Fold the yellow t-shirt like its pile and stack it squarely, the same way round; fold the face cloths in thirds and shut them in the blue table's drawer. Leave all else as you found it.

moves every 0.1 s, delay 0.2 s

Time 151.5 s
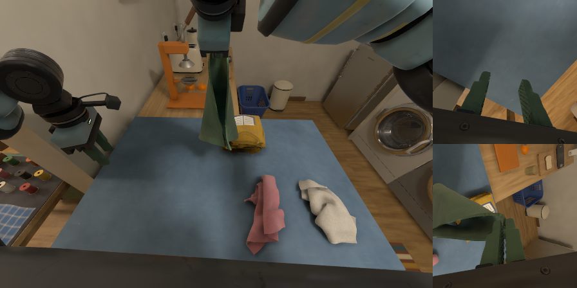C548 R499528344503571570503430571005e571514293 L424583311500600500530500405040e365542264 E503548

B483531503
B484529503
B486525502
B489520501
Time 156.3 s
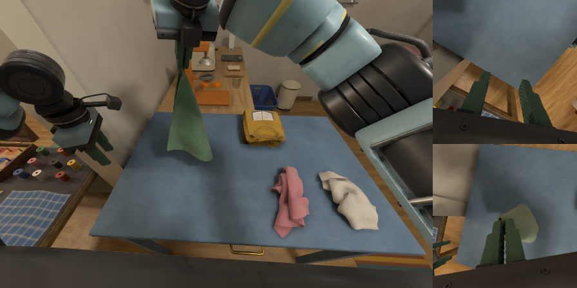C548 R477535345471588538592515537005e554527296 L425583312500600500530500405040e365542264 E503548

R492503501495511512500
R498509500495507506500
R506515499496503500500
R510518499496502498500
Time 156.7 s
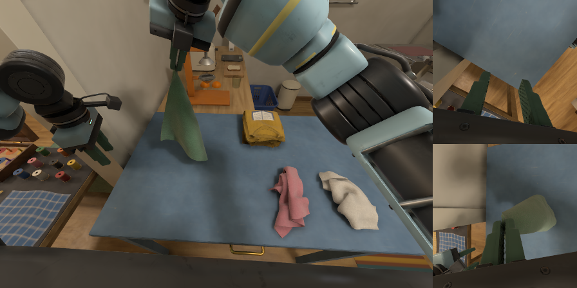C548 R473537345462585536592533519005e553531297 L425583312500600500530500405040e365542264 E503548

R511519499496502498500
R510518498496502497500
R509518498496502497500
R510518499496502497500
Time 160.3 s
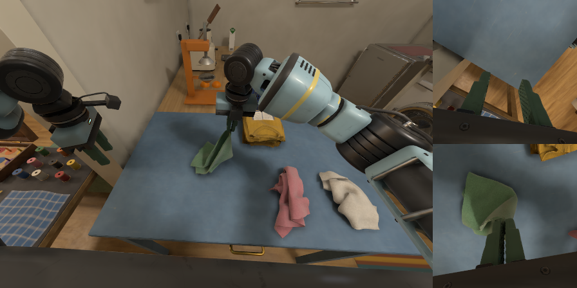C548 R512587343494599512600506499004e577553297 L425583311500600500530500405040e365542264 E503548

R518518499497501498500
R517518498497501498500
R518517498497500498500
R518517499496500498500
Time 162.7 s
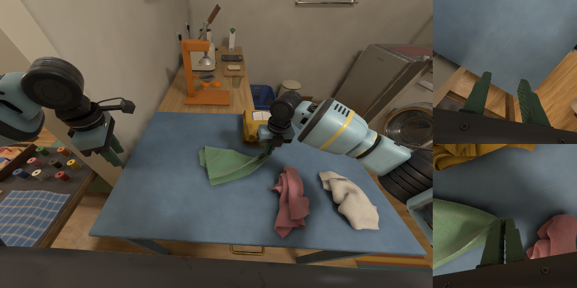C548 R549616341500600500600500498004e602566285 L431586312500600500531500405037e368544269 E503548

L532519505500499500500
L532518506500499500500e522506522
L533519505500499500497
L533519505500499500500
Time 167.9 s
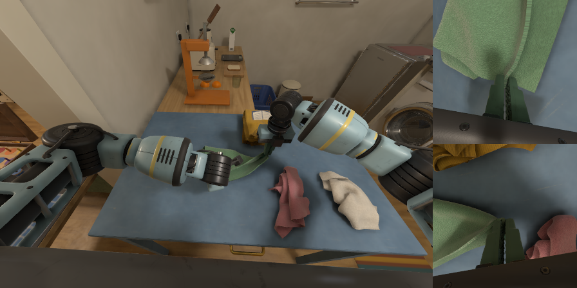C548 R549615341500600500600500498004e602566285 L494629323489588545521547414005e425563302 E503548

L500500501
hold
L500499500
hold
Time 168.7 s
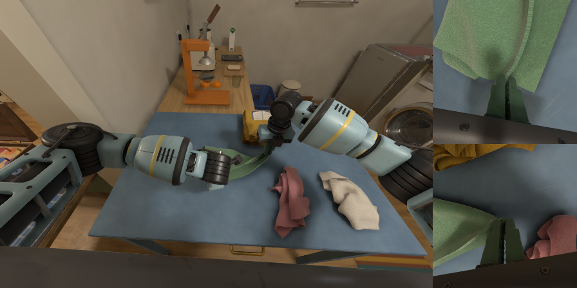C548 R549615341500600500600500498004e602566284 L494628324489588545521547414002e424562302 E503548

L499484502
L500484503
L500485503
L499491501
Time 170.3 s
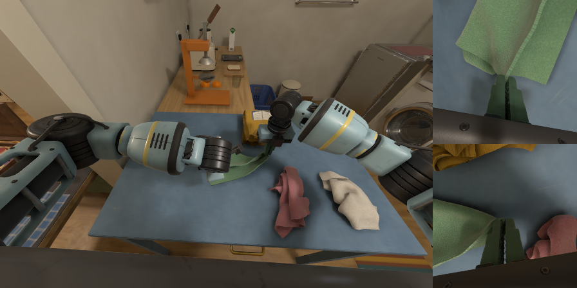C548 R549615341500600500600500498004e602566285 L494618326489588546521547414002e423557303 E503548

R493482502504485503500 L491481508498504498500
R493483501503485504500 L491482507499504498500
R494484501503485504500 L492483507499504498500
R494483502504485504500 L492482508499503498500
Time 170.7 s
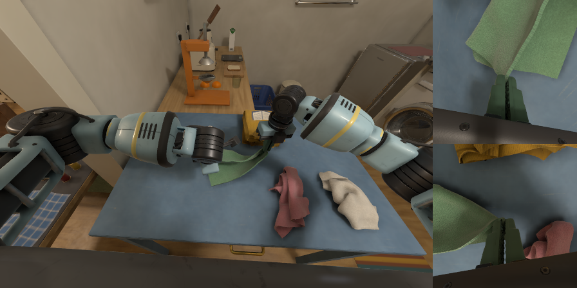C548 R546610342495600504599504517004e603564285 L491612329493589545518545413002e419553302 E503548

R493483502504485504500 L492482508499503498500
R492483502504485503500 L492481508499504498500
R492483502504485503500 L491482507498504498500
R493483501504485503500 L492482507498504498500
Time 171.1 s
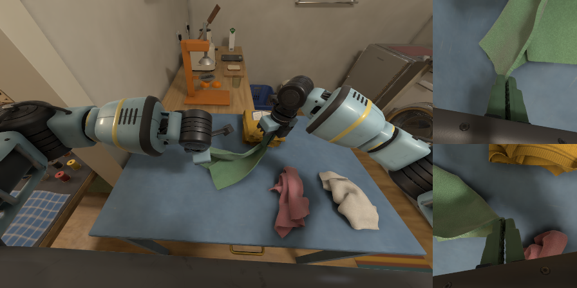C548 R543602343488599508592508539004e604562284 L487604332498590544515543411002e412549301 E503548

R493483502505486503500 L492482508499503499500
R492482503507487502500 L491481509500503500500
R492483504508487500500 L491481509500503501500
R492483504508487500500 L491481509500503502500e495486498
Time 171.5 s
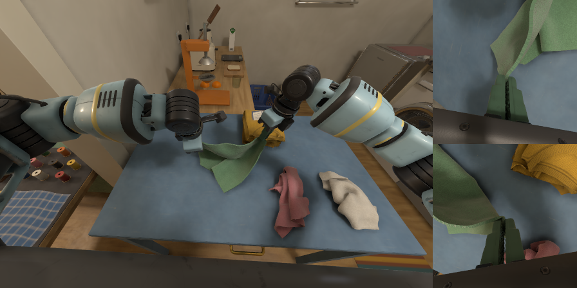C548 R540595343482598512580508559004e605560285 L484596336502591542511541410002e406545299 E503548

R491482504508486501500 L491482509500503502500e493485497
R492482503508486501500 L491481508500503501500e494489497
R492482503508487500500e501491501 L492480508500502501500
R491482503508487500500e501491501 L491482509500502501500
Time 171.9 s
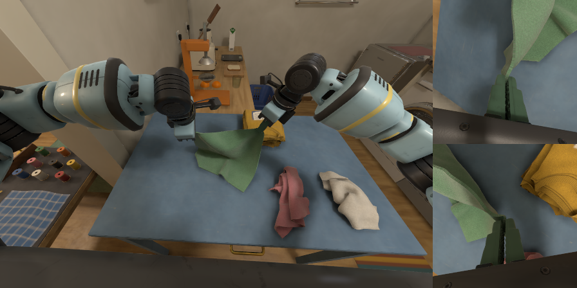C548 R536587345478595520566500575004e605557285 L479587340502591542506542409002e403540298 E503548

R491481504508487501500e501493500 L491481509501503501500
R492483504508487501500 L491482509500503502500
R491482504509487501500 L491480509500503502500
R491483503508487501500 L491481509500503501500
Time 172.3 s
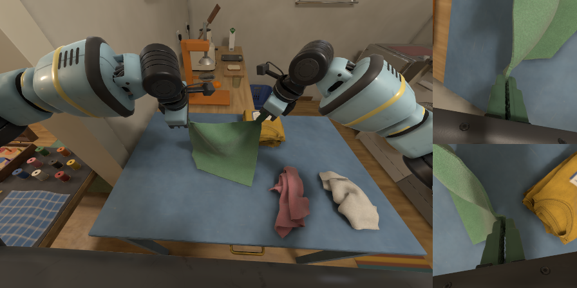C548 R533579346472592527550490586004e605554286 L476579344503591542502542409002e401536297 E503548

R492481504508488500500 L492481509
R493480506508489498500 L492480510500501501500
R493480506508489498500 L493480510500501501500
R493481506508489499500 L493480510
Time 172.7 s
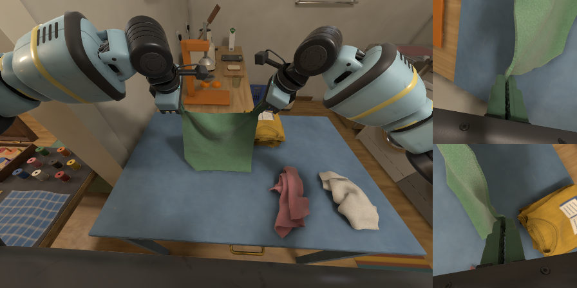C548 R529571348466588532533479592004e605552286 L472571348502591542498542409002e400532296 E503548

R493481506509489499500 L493480510501501500500
R493480506509490498500 L493481510
R493480506508490498500 L492481510500501501500
R493482506507490498500 L493481509500502501500
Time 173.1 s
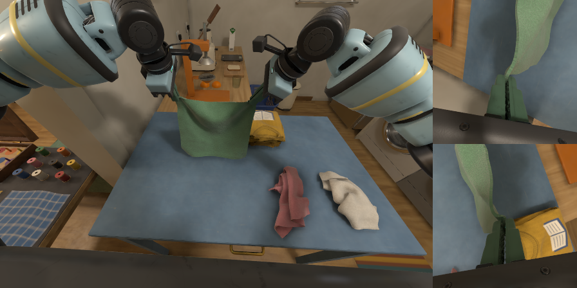C548 R526562351463585538516466593004e603548287 L469562353503591542497542409002e400529295 E503548

R496489504505494499500 L496488506
R499496501502498500500
R500500500
hold
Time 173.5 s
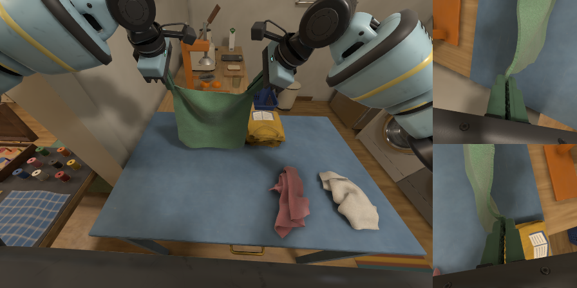C548 R523556353460582541505458590004e601545289 L466556356502591542495542409002e400526295 E503548

hold
hold
hold
hold
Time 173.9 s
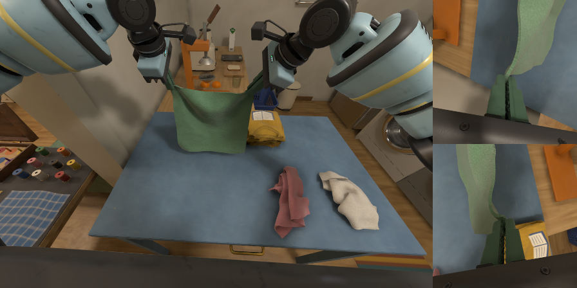C548 R523556353460582541505458590004e601545289 L466556356502591542495542410002e400526295 E503548

hold
hold
hold
hold
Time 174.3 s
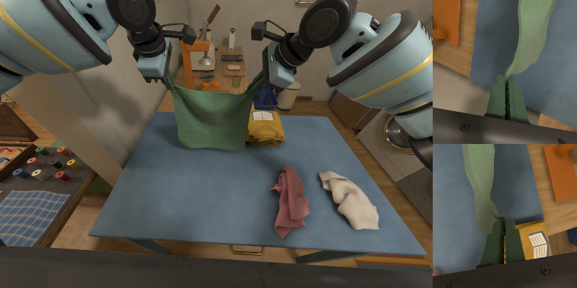C548 R523556353460582541505458590004e601545289 L466556356502591542495542410002e400526295 E503548

hold
hold
hold
hold
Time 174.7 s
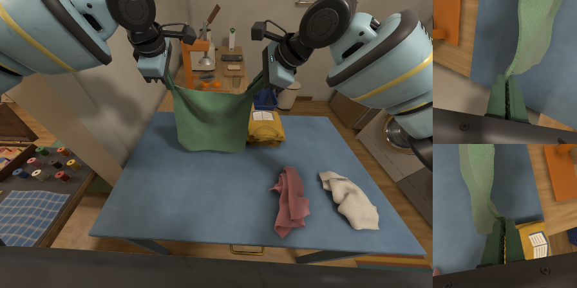C548 R523556353460582541505458590004e601546289 L466556356502591542495542410002e400526295 E503548

hold
hold
hold
hold
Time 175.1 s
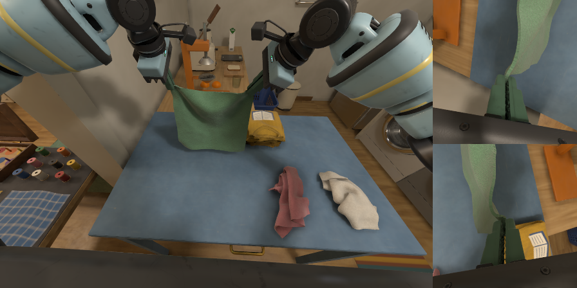C548 R523556353460582541505458590004e601545289 L466556356502591542495542410002e400526295 E503548

hold
hold
hold
hold
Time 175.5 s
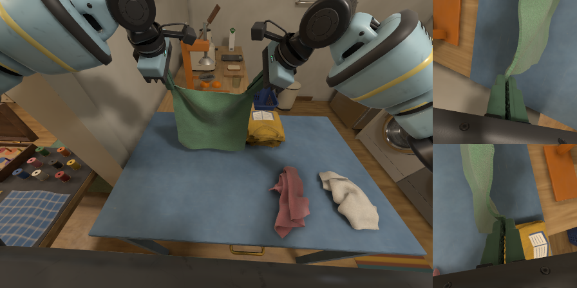C548 R523556353460582541505458590004e601545289 L466556356502591542495542410002e400526295 E503548

hold
hold
hold
hold
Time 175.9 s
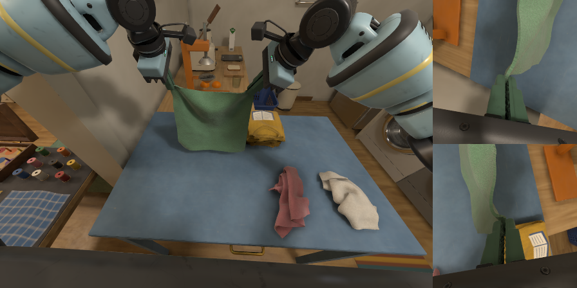C548 R523556353460582541505458590004e601545289 L466556356502591542495542410002e400526295 E503548

hold
hold
hold
hold
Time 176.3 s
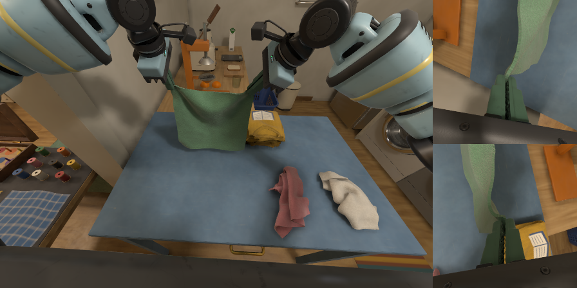C548 R523556353460582541505458590004e601545289 L466556356502591542495542410002e400526295 E503548

hold
hold
hold
hold
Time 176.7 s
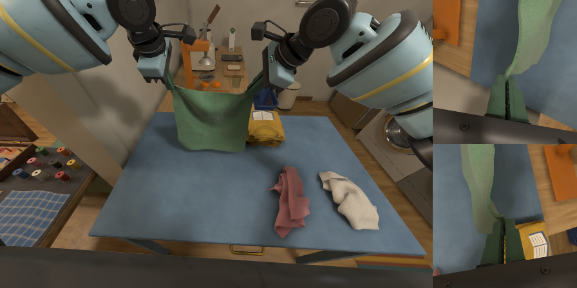C548 R523556353460582541505458590004e601545289 L466556356502591542495542410002e400526295 E503548

hold
R501501501 L499501501500501498500
R501502502 L498502502500502497500
R501502502 L497502502500502496500e493502497
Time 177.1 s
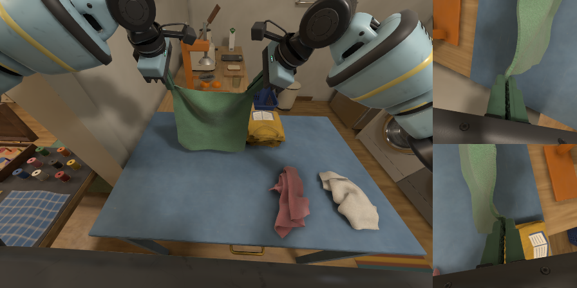C548 R523556353460582541505458590004e601545289 L466556356503591542495542410002e400526295 E503548

R501502502 L498502502500502496500
R501502502 L498502502500502496500
R501503502 L498503502499502496500
R501502502 L498502503499502495500
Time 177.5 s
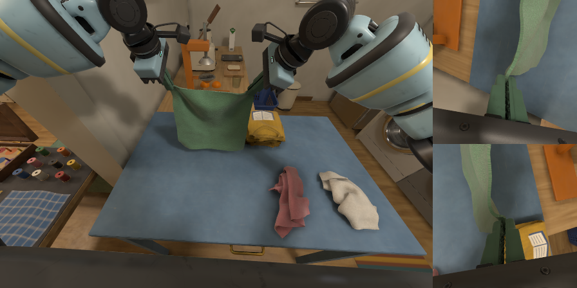C548 R524557354460582541505458590004e601546289 L465557357509590542495543410002e397527293 E503548

R501502503 L497502503500502496500
R501502503 L497502502500502496500
R501502502 L498502502500502496500
hold
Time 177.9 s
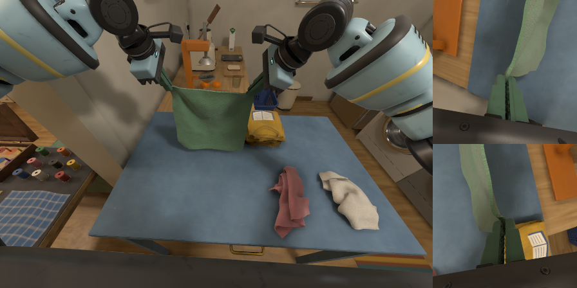C548 R524558355460582541505458590004e601546289 L464558358516590541495542410002e395530292 E503548

hold
hold
hold
hold
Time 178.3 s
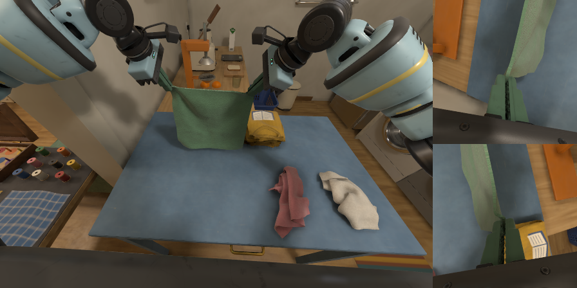C548 R524558355460582541505458590004e601547289 L464558359519589541495542410002e393531292 E503548

hold
hold
hold
hold
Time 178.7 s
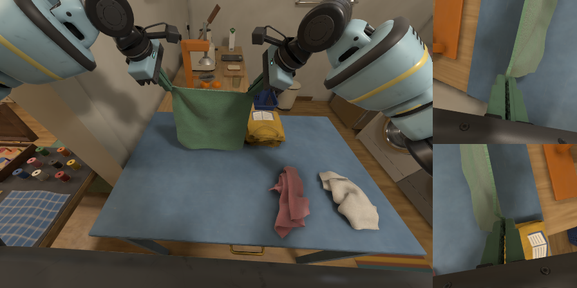C548 R525558355460582541505458590004e601547289 L463558359519589541495542410002e393531292 E503548

hold
hold
hold
R500506505501500500500 L500506505501501500500
R501511510503500500500 L500512511503501500500
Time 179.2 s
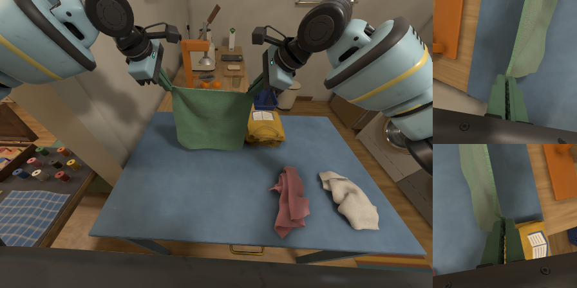C548 R525558355460582541505458590004e601547289 L464558359519589541495542410002e393531292 E503548

R501513513503500500500 L500515513503500500500
R501512511503500499500 L500515511503500499500
R500515503503500499500e505506497 L500516503503500499500
R499518494503500500500e509509494 L499519495503500500500e491507495
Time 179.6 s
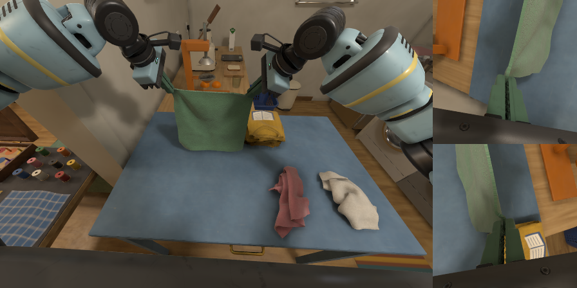C548 R525562359460581543505455589004e601549289 L463562362519588543495545411002e394533292 E503548

R499519490503500500500e510512493 L499519491503500500500
R499519489e509511493 L500519490502500500500
R500519488501500500500 L499519488
R499514487 L499515487
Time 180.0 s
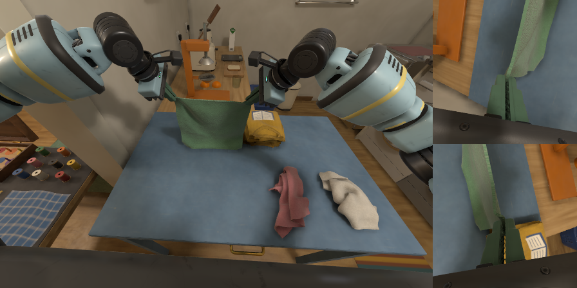C548 R524569358460579547505451587004e604553287 L463570361520586547495549413002e390537291 E503548

R499515485 L499516485
R499514485 L499515485
R499515485 L499514485
R499515486 L499515486
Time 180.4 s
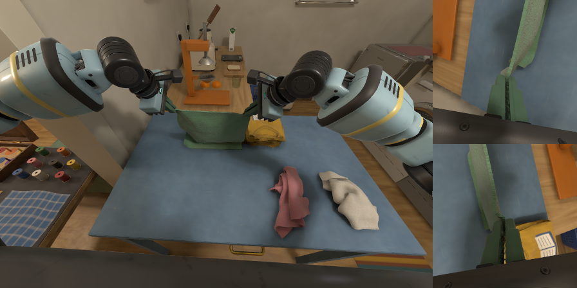C548 R524577352460578548505450586004e607557284 L463578355520585548495550413002e387541289 E503548

R499515486 L499515486
R499514486 L499515486
R499514485 L499515485
R499515485 L499515485
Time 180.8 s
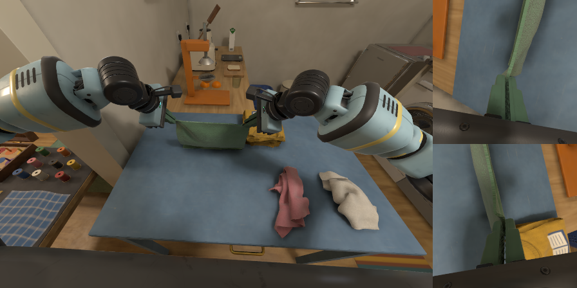C548 R524583346460578548505450586004e610561281 L463584349520585548495550413002e383544286 E503548

R499516484499500500500 L499515485
R500516484498500500500 L499515484499500500500
R499515483 L499516483498500500500
R499515483498500500500 L499516483498500501500e496503496
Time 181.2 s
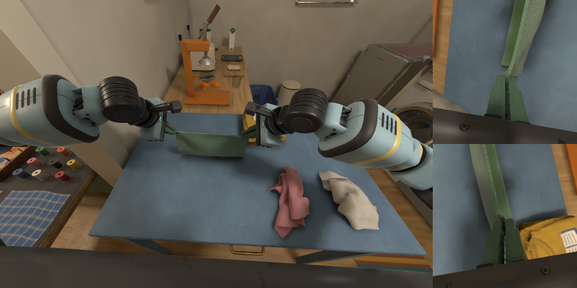C548 R524590339460579547505450587004e613565278 L462591342520585548495550413002e381547284 E503548

R499516483 L499516483498500501500e496503496
R499516483498500500500 L499516484498500500500e496505496
R499516483498499500500 L499517483498500500500
R499516483498500500500 L499515484498500500500
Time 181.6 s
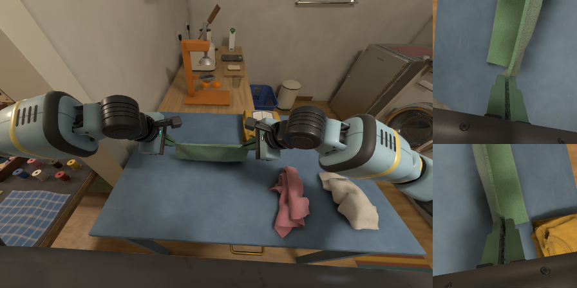C548 R523597332460580545505453588004e615568275 L462598335520587546495547412002e379549282 E503548

R499515483498500500500 L499515484498501500500
R499516483498500500500e504504494 L499517483498501500500
R499516483497500500500 L499516482497500500500
R499516481495500500500 L499516480496500501500
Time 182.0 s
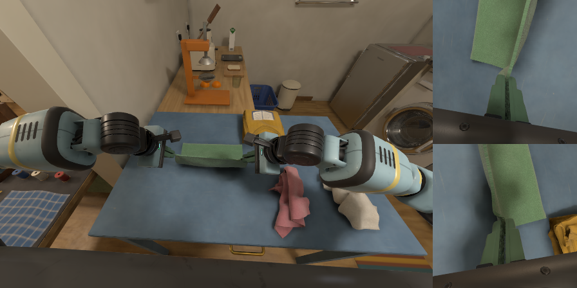C548 R523603324460581543505455589004e616572272 L461604327520588543495545411002e377552279 E503548

R499516480495500500500 L499516481495500501500
R499515480496500500500 L499516481495500500500
R499515480496500500500 L499515480495500500500
R498515480495500501500 L499515480495500500500
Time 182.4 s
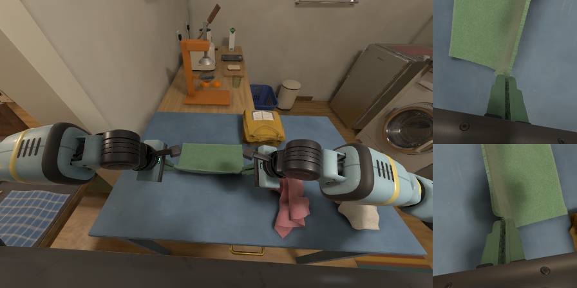C548 R522610315460583538505461592004e617574269 L461611319519590538495540408002e376555278 E503548

R499516481495500500500 L499516481495500501500
R499515480495500500500 L499516481495500501500
R499513480495500500500 L499513480495500500500
R499512480496500500500 L498511479495500500500
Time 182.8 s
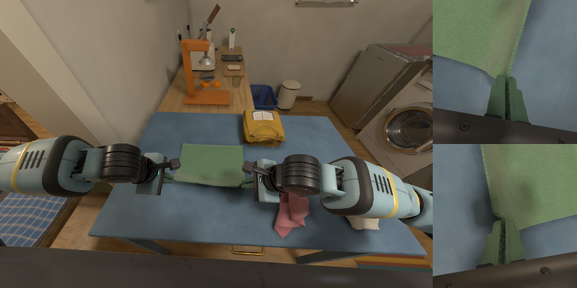C548 R522617307460586532505467594004e618578266 L461618310519593532495533406002e375558276 E503548

R498511479496500501495 L498511479495500500500e498503496
R498510479495500501500 L499511480496500500500e499502497
R499510480495499500500 L499511479496500500500
R499510481496500500500 L499510480495500500500
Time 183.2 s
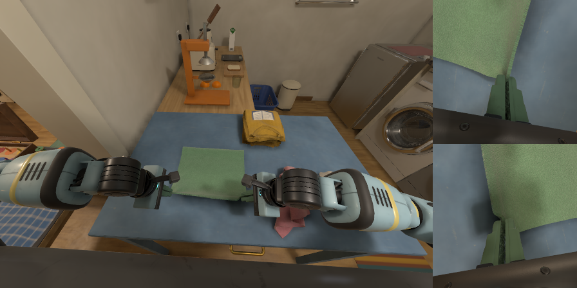C548 R521623298459587526506473596003e619581263 L460624301519595525495526404002e374560274 E503548

R499506488497500500500 L499506488
R500502496
hold
hold
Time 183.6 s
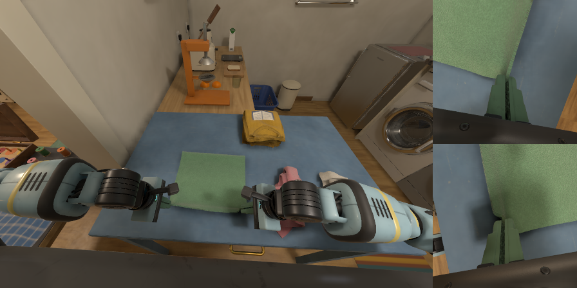C548 R521627290459589521505479598003e619583261 L460628294519596520495521402002e373562273 E503548

hold
R500494502494500500500 L500495503494500501500
R500489505489500501500 L501489506489500501500
R501489508489500501500 L501489509489500501500
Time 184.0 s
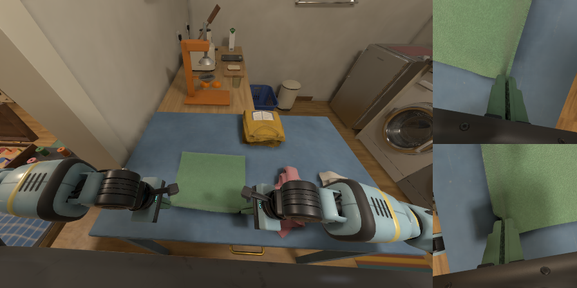C548 R521627290459589520505481598003e619583261 L459628294519597518495520402002e373562273 E503548

R501491509491500501500 L501492509491500500500
R500492509493500500500 L500493509493500500500
R500493509494500500500 L500493510494500500500
R500494510493500501500 L501494512493500500500
